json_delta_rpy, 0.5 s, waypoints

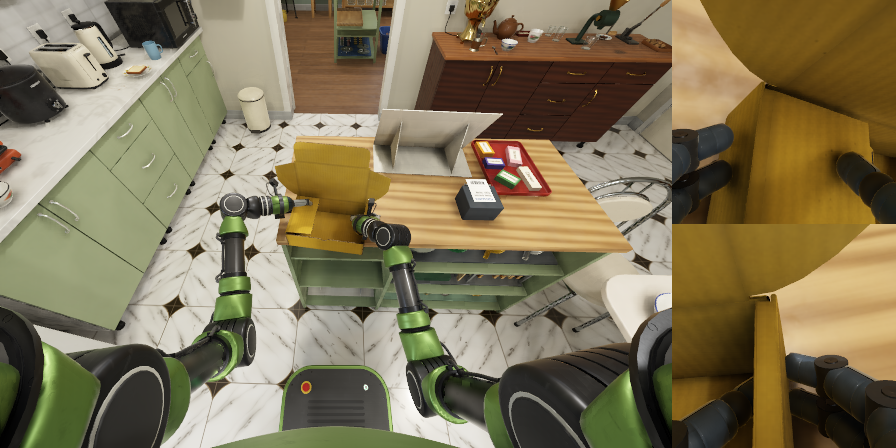R 643 -108 34, 75 -11 -66, -15 -99 0, 3, tips 0 -13 145, 12 7 146, -12 7 146. L 660 129 79, 57 -43 -70, -13 -89 43, 60, tips 0 40 146, 12 -37 147, -12 -37 146. Base. Head 0 54. Camera 104 0 746, 58 0 -81, 0 -100 0

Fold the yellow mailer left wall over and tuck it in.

{"right": {"position": {"x": -0.3, "y": -0.4, "z": -6.8}, "rotation": {"roll": -0.6, "pitch": -1.8, "yaw": -0.3}, "grip": 0.00, "thumb": {"thumb_x": 0.0, "thumb_y": 28.2, "thumb_z": -15.2}, "index": {"index_x": 0.0, "index_y": -23.7, "index_z": -13.8}, "middle": {"middle_x": 0.0, "middle_y": -25.8, "middle_z": -15.9}}, "left": {"position": {"x": 8.7, "y": -8.8, "z": -19.0}, "rotation": {"roll": 15.0, "pitch": -7.6, "yaw": 0.6}, "grip": 0.46, "thumb": {"thumb_x": 0.0, "thumb_y": -1.8, "thumb_z": -1.0}, "index": {"index_x": 0.0, "index_y": -0.3, "index_z": 0.0}, "middle": {"middle_x": 0.0, "middle_y": 0.7, "middle_z": 0.0}}, "base": {"forward": 0.2, "left": 0.2, "turn_left": 0.0}}
